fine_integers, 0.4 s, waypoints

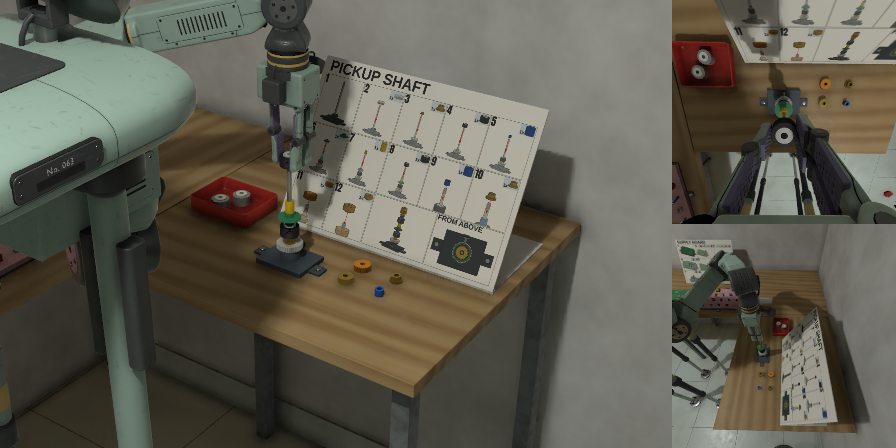R 600 -20 199, 0 0 -100, 1 -100 0, 30. Base. Camera -683 -969 953, 73 49 -48, 56 -83 1
60037,-1972,19914,31376,162,11,2992,0,0,0

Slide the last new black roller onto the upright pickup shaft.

60008,-1967,18770,31364,175,47,0,1,-1,0
